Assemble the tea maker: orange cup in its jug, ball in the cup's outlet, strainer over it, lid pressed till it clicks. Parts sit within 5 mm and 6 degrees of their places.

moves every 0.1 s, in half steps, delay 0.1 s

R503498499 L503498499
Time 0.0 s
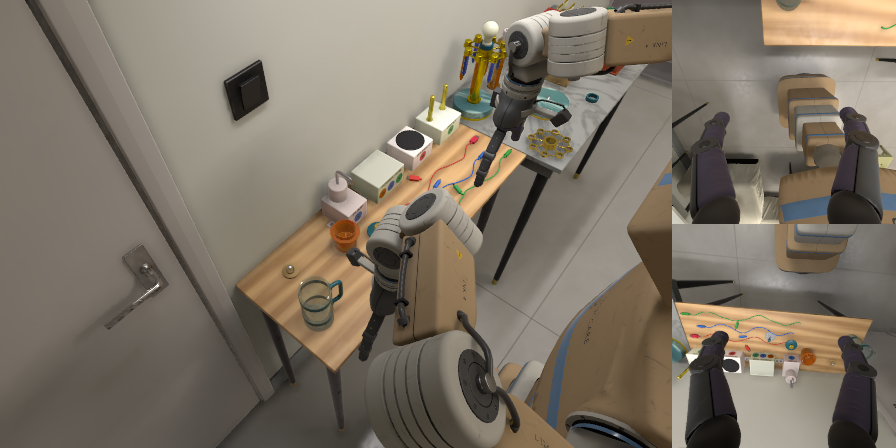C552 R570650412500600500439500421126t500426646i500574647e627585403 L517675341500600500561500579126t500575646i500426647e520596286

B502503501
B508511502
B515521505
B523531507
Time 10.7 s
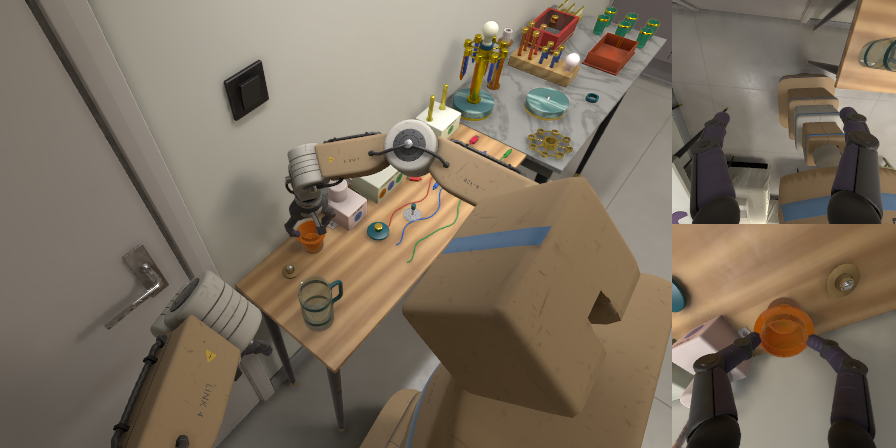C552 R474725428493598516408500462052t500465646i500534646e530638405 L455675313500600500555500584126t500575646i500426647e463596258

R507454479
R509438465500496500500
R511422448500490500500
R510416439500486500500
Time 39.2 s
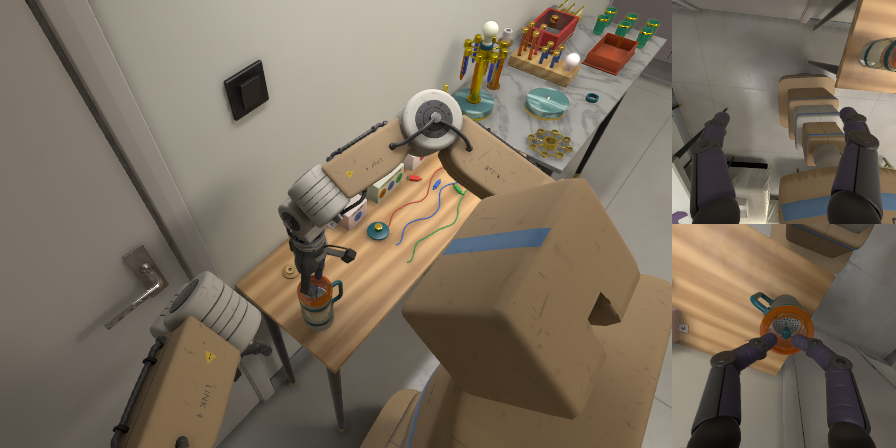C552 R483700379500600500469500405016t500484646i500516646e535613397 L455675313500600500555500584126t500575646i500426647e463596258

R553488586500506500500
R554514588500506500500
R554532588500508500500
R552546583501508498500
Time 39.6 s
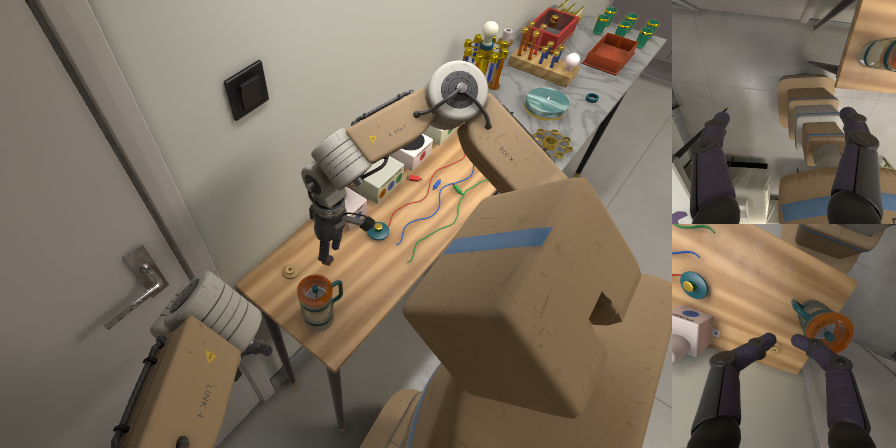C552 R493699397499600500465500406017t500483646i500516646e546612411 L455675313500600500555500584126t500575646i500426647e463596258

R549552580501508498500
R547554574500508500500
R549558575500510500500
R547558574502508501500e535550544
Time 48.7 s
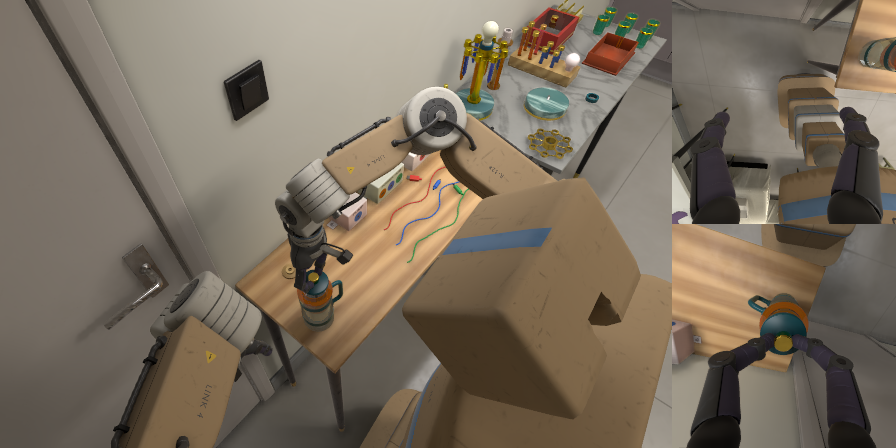C552 R481698376500600500454500411016t500483645i500515645e532613393 L455675313500600500555500584126t500575646i500426647e463596258

R503518499
R503516499
R504516500
R504522500
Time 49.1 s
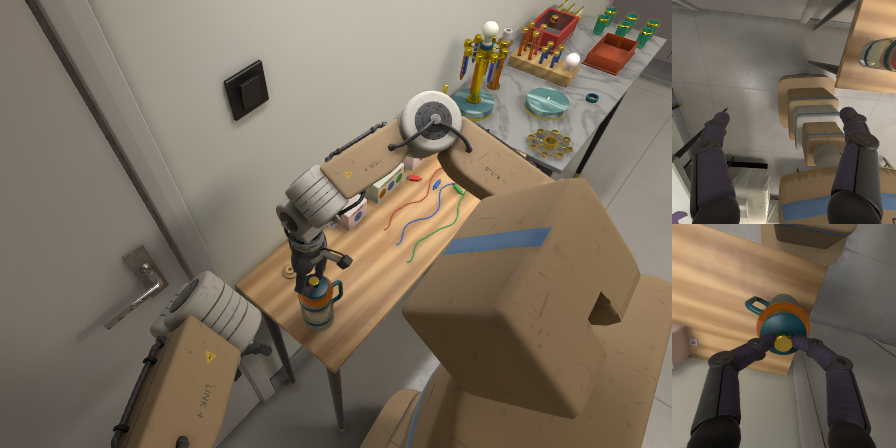C552 R481701376500600500453500412016t500483645i500515645e531615394 L455675313500600500555500584126t500575646i500426647e463596258

R503528499
R503530499
R503530499
R501498503500500500500
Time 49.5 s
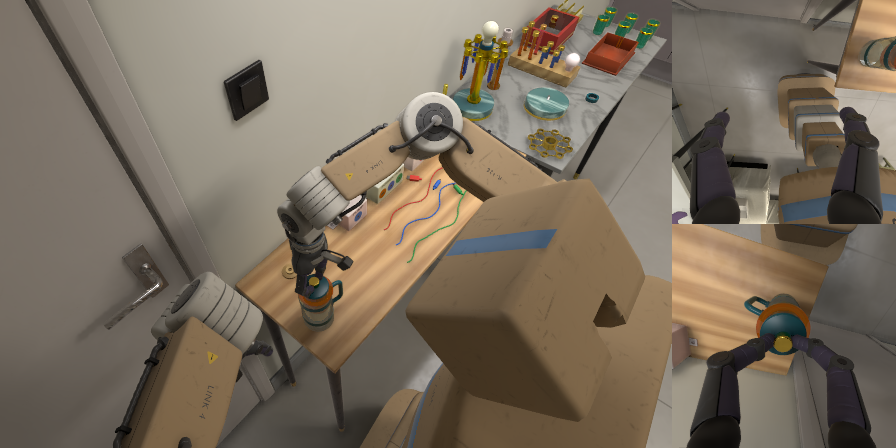C552 R481702376499600501453500412016t500482644i500515644e531616393 L455675313500600500555500584126t500575646i500426647e463597258

hold
R500500500
hold
hold
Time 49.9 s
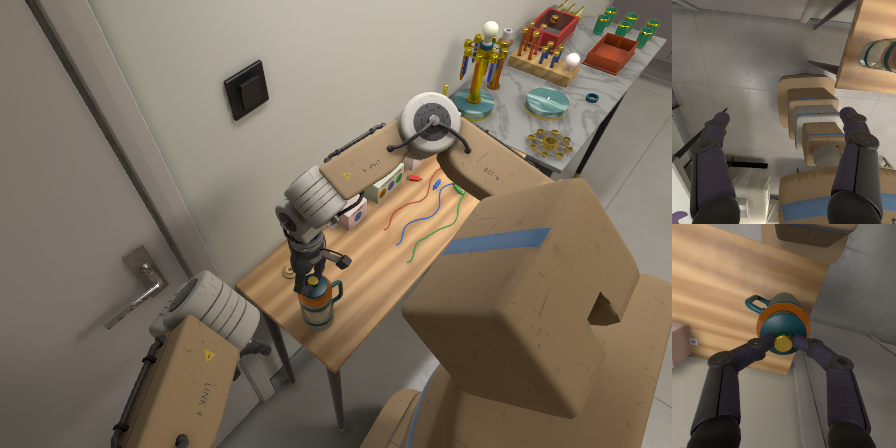C552 R480702376499600501453500412016t500483645i500515644e531615393 L455676313500600500555500584126t500575646i500426647e463596258

hold
hold
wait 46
R505498498
R505494498
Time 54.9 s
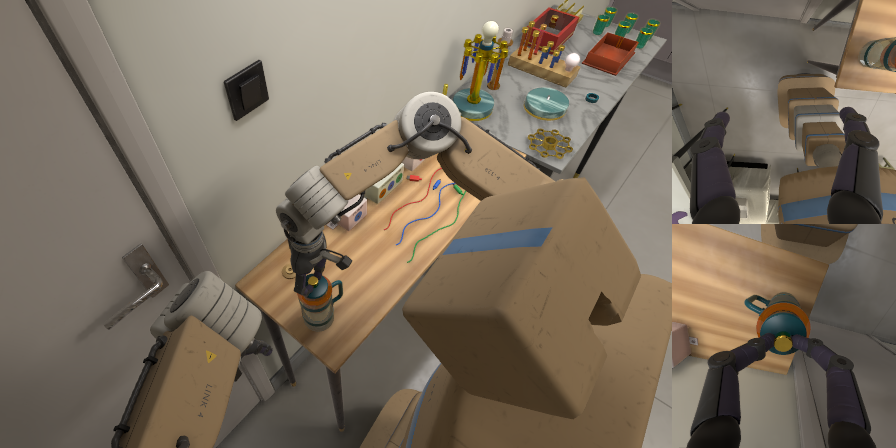C552 R480702376499600501453500412016t500483645i500515645e531615393 L455675313500600500555500584126t500575646i500426647e463596258

R504492500
R502490501
Ri500479492
hold
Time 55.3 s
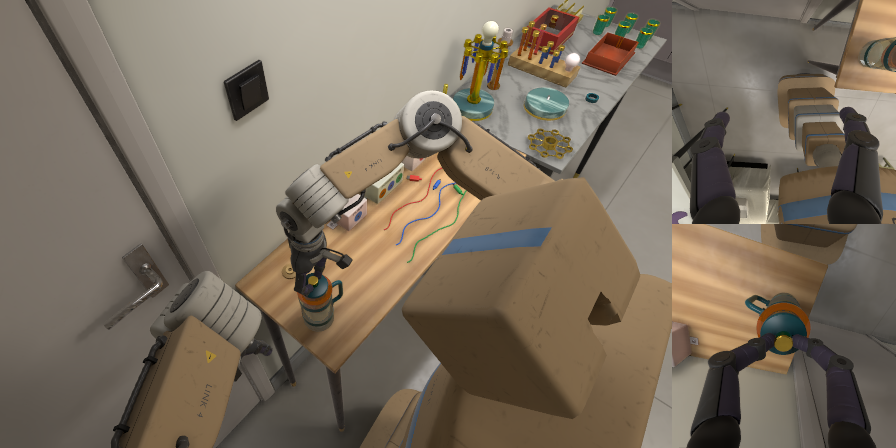C552 R480701376499600500453500412016t500483645i500515645e531615393 L455675313500600500555500584126t500575646i500426647e463596258

hold
hold
R504500500t500513495i500482492
R504504500t500510497i500486494
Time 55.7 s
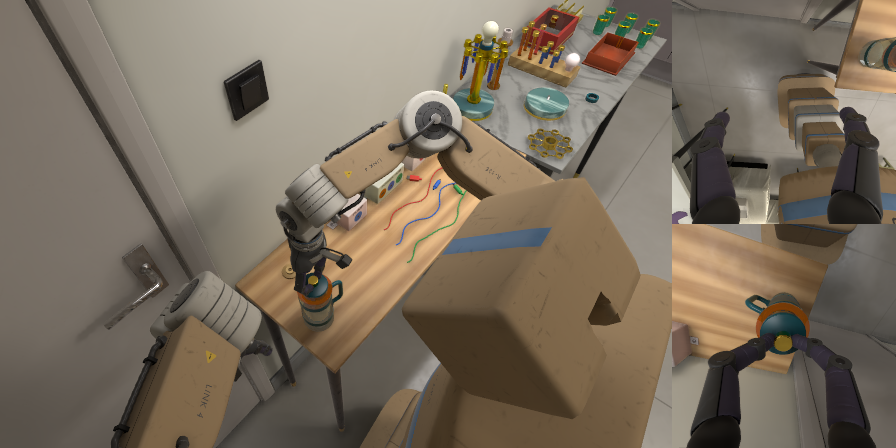C552 R480701376499600501453500412016t500483645i500515645e531615393 L455675313500600500555500584126t500575646i500426647e463596258

Rt500508497i500488495
Rt500507497i500490496
R503498499t500507498i500492497
Rt500506498i500493497
Rt500504499i500495498
Rt500502499i500498499
R503496499t500499500i500501500
R503492499t500497500i500503500
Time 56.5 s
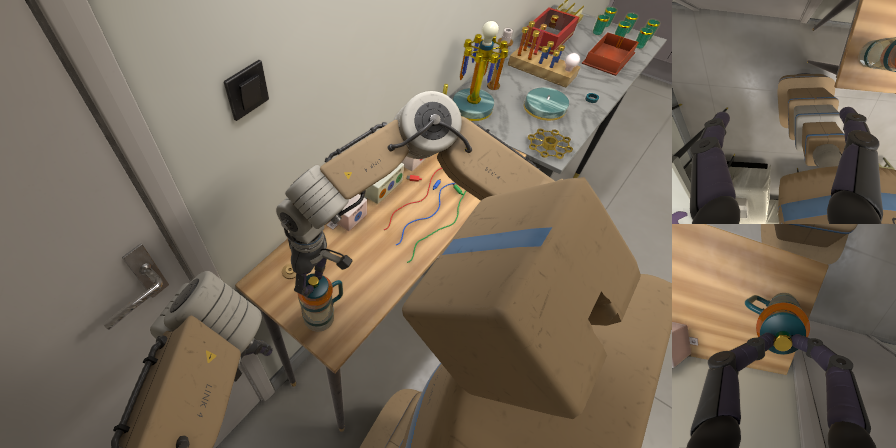C552 R480701376499600501453500412019t500481646i500516645e531615393 L455675313500600500555500584126t500575646i500426647e463596258

R503490499t500495500i500504500
R504482500t500493500i500508500
R505472498t500496500i500507501
R509454495t500498500
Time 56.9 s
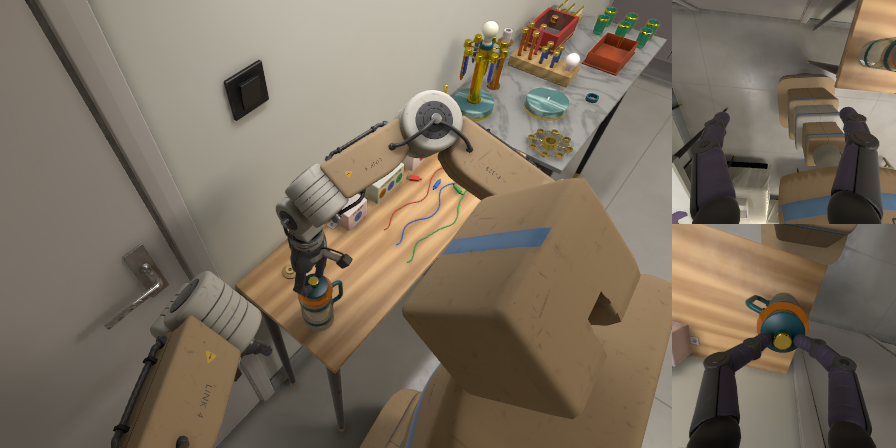C552 R480699376499600500453500412031t500475646i500522646e532613393 L455675313500600500555500584126t500575646i500426647e463596258

R518438490
R529432485e526456490
R537440477i500501500e532452488
R539452476e530460492
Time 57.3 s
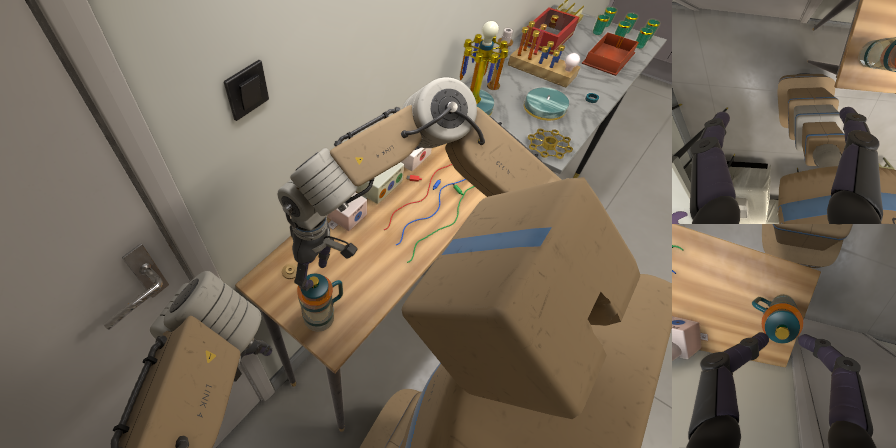C552 R484687373499600501453500412035t500474646i500525646e538604391 L455675313500600500555500584126t500575646i500426647e463596258

R536468479
R526480486
R515488491
R509494495
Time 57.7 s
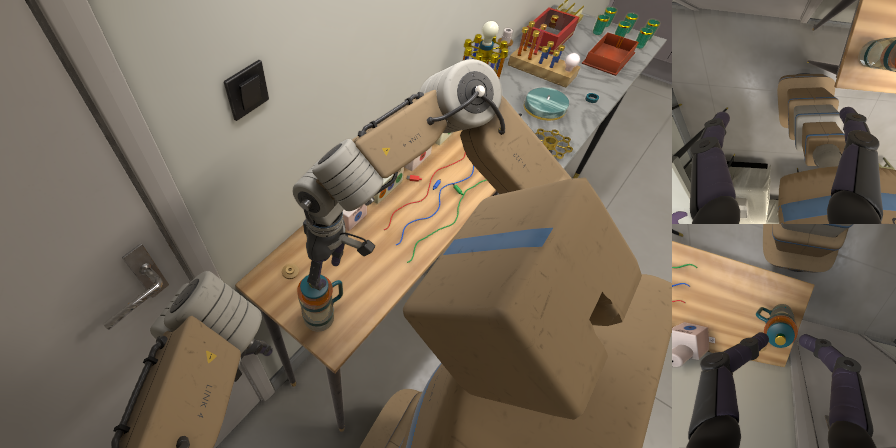C552 R490681369499600501453500412035t500474646i500526646e542600392 L455675313500600500555500584126t500575646i500426647e463596258

R505496498
hold
hold
hold
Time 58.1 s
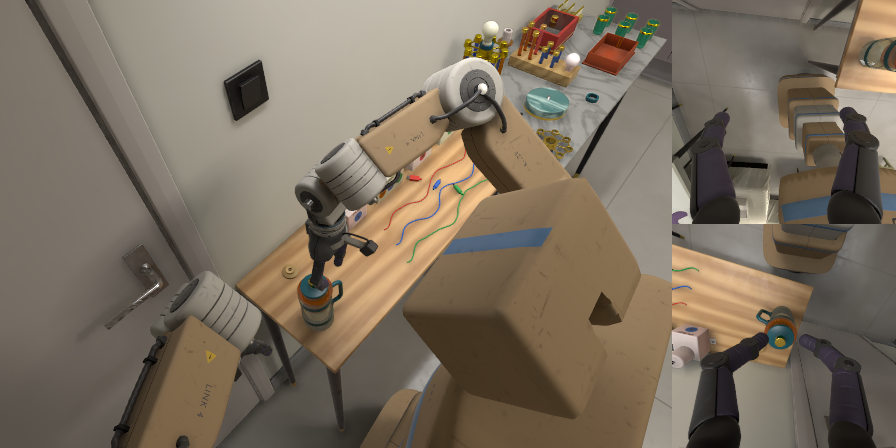C552 R491680369499600500453500412035t500474646i500526646e542600392 L455675313500600500555500584126t500575646i500426647e463596258

hold
hold
hold
hold
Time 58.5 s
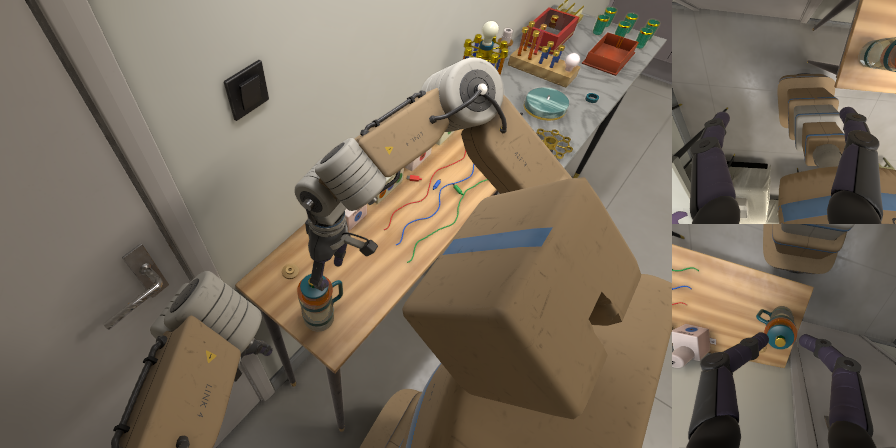C552 R491680369499600500453500412035t500474646i500526646e542600392 L455675313500600500555500584126t500575646i500426647e463596258

hold
hold
hold
hold
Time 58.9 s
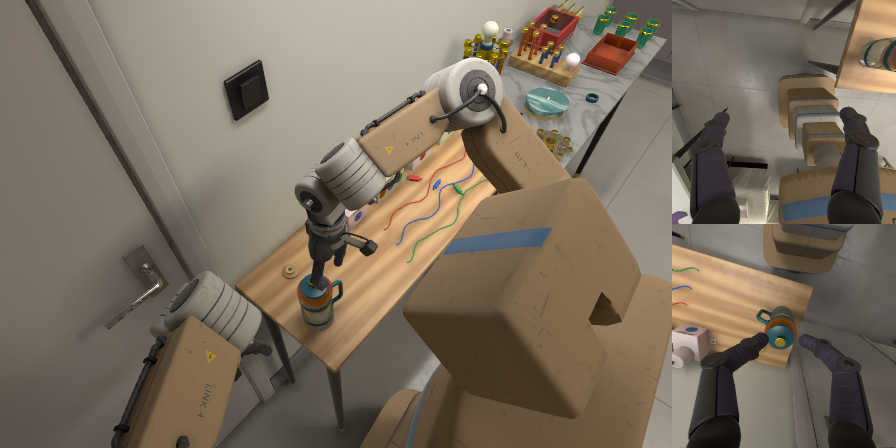C552 R491680369499600500453500412035t500474646i500526646e542600392 L455675313500600500555500584126t500575646i500426647e463596258

done
